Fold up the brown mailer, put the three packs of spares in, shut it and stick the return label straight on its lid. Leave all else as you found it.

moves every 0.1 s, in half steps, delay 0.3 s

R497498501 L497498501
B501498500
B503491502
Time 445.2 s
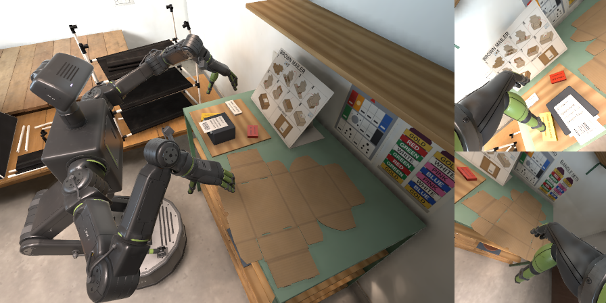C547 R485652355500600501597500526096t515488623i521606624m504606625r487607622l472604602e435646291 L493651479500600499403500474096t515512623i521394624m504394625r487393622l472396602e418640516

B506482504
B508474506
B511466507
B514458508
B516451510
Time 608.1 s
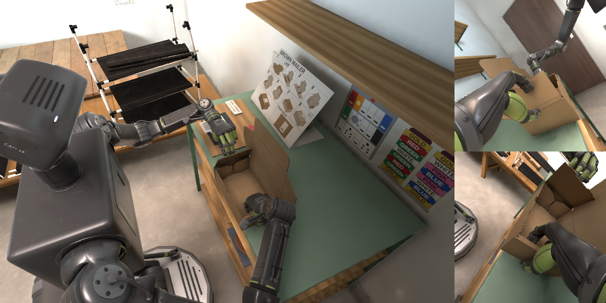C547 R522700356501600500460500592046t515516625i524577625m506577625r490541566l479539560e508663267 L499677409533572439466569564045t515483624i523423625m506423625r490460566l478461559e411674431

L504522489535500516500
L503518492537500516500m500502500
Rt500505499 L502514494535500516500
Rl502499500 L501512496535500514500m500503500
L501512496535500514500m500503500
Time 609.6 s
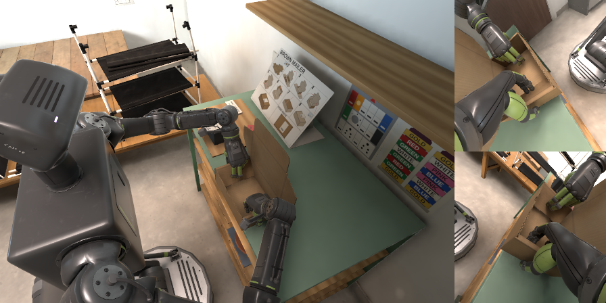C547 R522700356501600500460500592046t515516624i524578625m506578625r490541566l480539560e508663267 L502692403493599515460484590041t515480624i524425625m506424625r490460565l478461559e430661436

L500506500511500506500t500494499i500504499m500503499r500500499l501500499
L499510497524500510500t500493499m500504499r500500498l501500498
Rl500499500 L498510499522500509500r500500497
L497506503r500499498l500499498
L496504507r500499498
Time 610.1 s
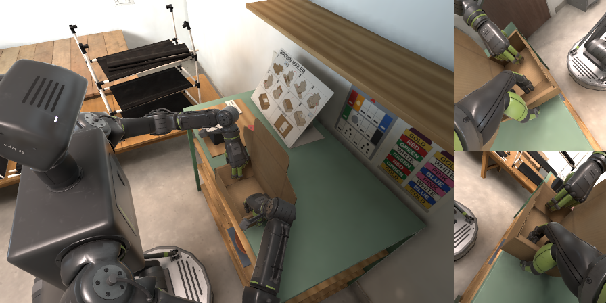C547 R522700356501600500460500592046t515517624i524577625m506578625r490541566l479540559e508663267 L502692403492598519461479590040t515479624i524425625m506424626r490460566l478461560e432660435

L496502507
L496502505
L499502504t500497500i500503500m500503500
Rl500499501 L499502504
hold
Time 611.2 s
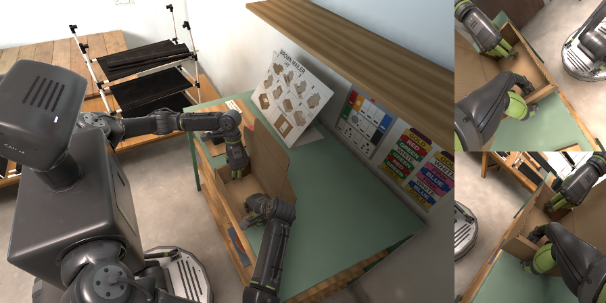C547 R522700356501600500460500592046t515516624i524578625m506577625r490541566l479539560e508663267 L502694404487595528462469587026t516470623i523430625m507429625r490459563l478460557e434659435

Ri500502501
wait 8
Rl501498501
Rt500503499
hold
hold
Rt500503500l501499501
hold
hold
Rl501500501
Ri501502500
hold
Rm500500501
Rt499504500
Rm500501501
Ri500502500
hold
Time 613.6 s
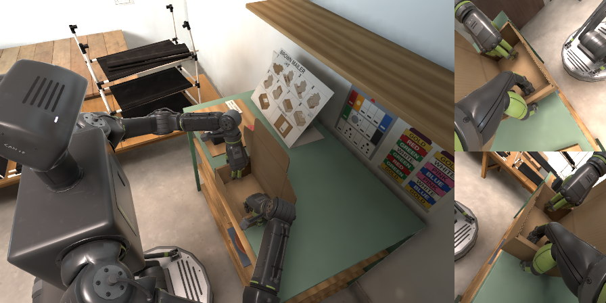C547 R522701356501600500460500592046t515516625i524578625m506577625r490541566l479539560e508663267 L502694404487595528462469587025t516470623i523430625m507429625r490459563l478460557e434659435

hold
hold
Rt500504501l500499500
Ri500501501
hold
Rt500504500
hold
Rt500504499
hold
hold
Rm500502500
hold
hold
hold
Ri501501500
Rl500499500
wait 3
Rm500500501
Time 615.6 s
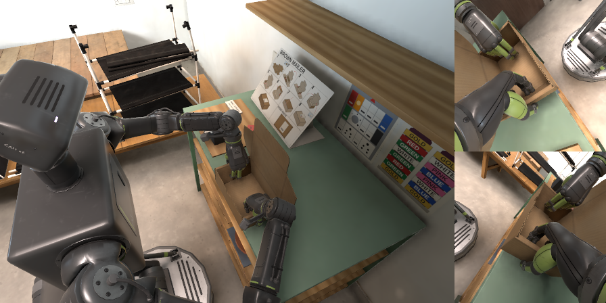C547 R522701356501600500460500592046t515516624i524578625m506578625r490541566l479539560e508663267 L502694404487595528462469587025t516470623i523430625m507430625r490459563l478460557e434659435

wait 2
L498500499
Ri501501501 L501502498
L501502498498500499500t500498500i500504500m500504500
Rt501504500
L497498501497500497500t500496499m500503499
L497498503495500496500t500493499i500504499m500504499l501500499
L499498504494500498500t500492499i500505499m500505499
Rl500499499 L499498504494500498500t501492498i500506498m499505498r500500499
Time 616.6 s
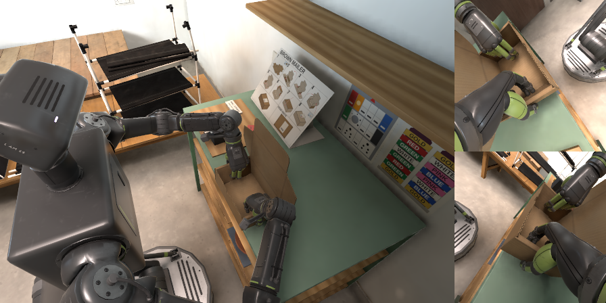C547 R522700356501600500460500592046t515516624i524577626m506577625r490541566l479539560e508663267 L502694404488595527462470587023t516470623i523432625m507432625r490459563l478460557e434660435

L497498503492500497500t501491498i499507499m499507498l500500499
L497498503491500495500t501490497i499508498m499508497
L496498505489500494500t501489497i499509498r500499499
L496496505489500496500t501488496m500508497l500500499
Ri501502500 L498496506489500496500t501487496i499510498m500509498
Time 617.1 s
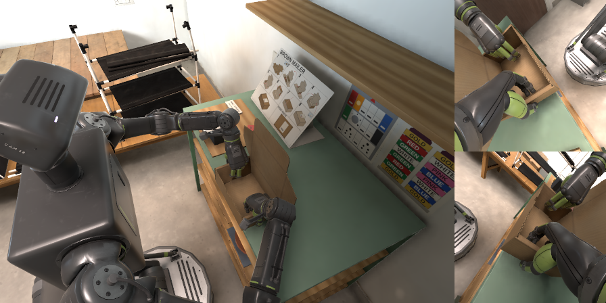C547 R522700356501600501460500592046t515516624i524577626m506577625r490541566l479539560e508663267 L502694404490597522461476589020t516468623i524433625m506432625r490459562l479460556e431660435

L498496506487500494500t502487496i498511497m500509497r500500499
L496494505485500493500t502486495m500510497
L496494505485500495500t502484494i498512496m500510496r500500499l501500499
L497496503489500496500
Lt502483494i499513496m499511496r500499499
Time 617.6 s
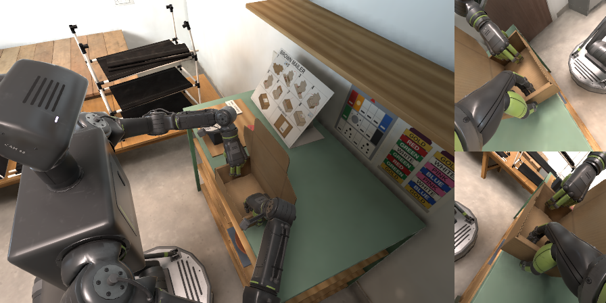C547 R522700356501600501460500592046t515516625i524577625m506577625r490541566l479539559e508664267 L502694405495599511460488591018t516466623i524434626m506434625r490459561l478460555e427662436

hold
Rt500504499i500502500l501500500 Lt502481493i499514496m499512495r500500499l500499499
hold
L499496502496500499500t503479492i498515496m500513495r500500499
Rt500504500 L499494502495500496500t503478491i497516495m500514494l500500499
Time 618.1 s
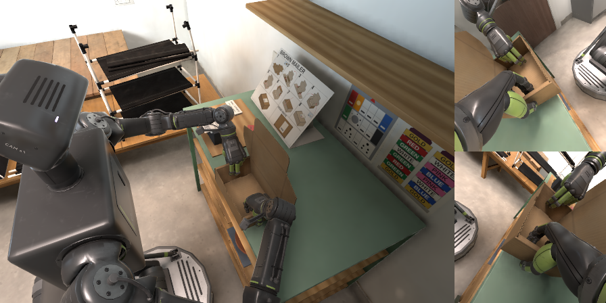C547 R522700356501600500460500592046t515516625i524577625m506577625r490541566l479539559e508663267 L501694405498600503460496592016t516465623i524435625m506435625r490458560l479460554e425663437

L497492501495500496500t503476490i497517494r499499499
Rl500500501
Rm500500501 L500492500t503474489i498517494m499515494r500499499
Ri500502501 Lt504473488i498517494r500500499
hold
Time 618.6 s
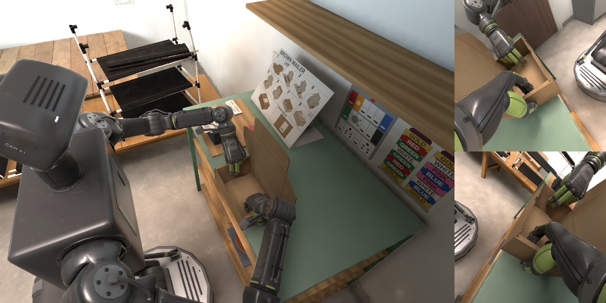C547 R522701356501600500460500592046t515516624i524577625m506578625r490541566l479539559e508663267 L501693405500600500460500592014t516465623i523436626m507436625r490458558l478459553e424663437

Lt504471486i498516494m498514494r500500499l500499499
Ri500502501l500499500 Lt504471485i498513495
Rt500505500
Lt504472486m500511495r500499499
L501504498t503479491i500510497m501507497l500500499
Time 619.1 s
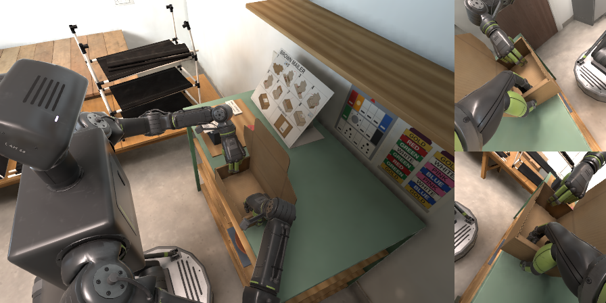C547 R522700356500600501460499592046t515516624i524577625m506577625r490541566l479539560e508664266 L501693405500600500460500592004t516461623i522443624m506443623r490457557l478459552e424663437

Rl501499500 L500516500t502484494i500507498m501505498
L498520499t502488496i500505498m500503499
L498526499t501490497i499504499m500502500
Ri501502500 L498528499t501492498i500503499m500501500
L498530499m500502499
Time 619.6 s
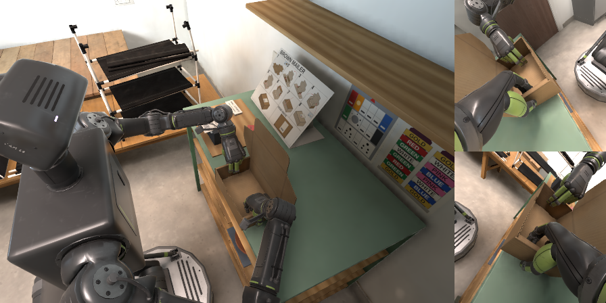C547 R522700356500600501460500592046t515516624i524577626m506577626r490541566l479539560e508663267 L501694406501600500460501592004t516462623i523442625m507442624r490457556l478458551e423663437

Ri501502500 L498530499t500492498i500502499
Lt500493498
Lm500501500
Li500501500
Rm500499500 L496526501t500494498m499500500r500500501
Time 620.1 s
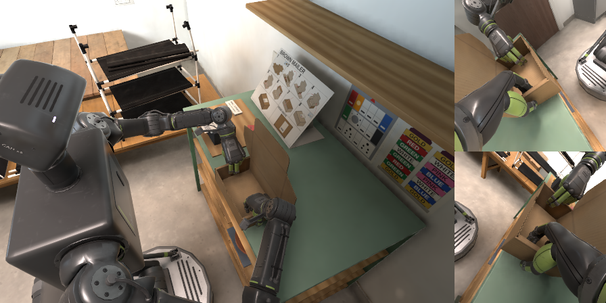C547 R522700356501600500460500592046t515516624i524577626m506578625r490541566l479539560e508663267 L502695405503600500460501592006t516464624i523443624m506443623r490456554l478458550e423664437

L494526506t500497499m500500499
L489526513t500501500i500499500m500499500r500500501
Lt500503500i500497500m501497500r500500501
Ri501501500l501499500 L492526512499498508500t500505500i500495500m500495500
Rt500504500 L493526508t500507500i500493500m500494500r500500503l501501503
L494526506t499505500m500495501r500502506
Rt500503500m500498500 Li500496501m500496502r500503511l501502506
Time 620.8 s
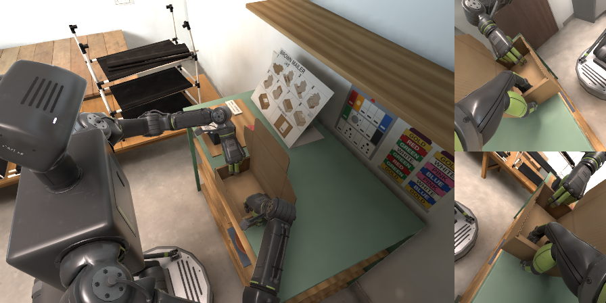C547 R522700356501600500460500592046t515517625i524578625m506578625r490541566l479539560e508663267 L502695405503600501461501592010t516466624i523441624m507441623r490456554l478458550e422664437

Ll500501503
Ri501500500 Lr499502511l501502504
Lr499501510l501501503
Rm500498500 Lt500501501r499500515
Lr500499515
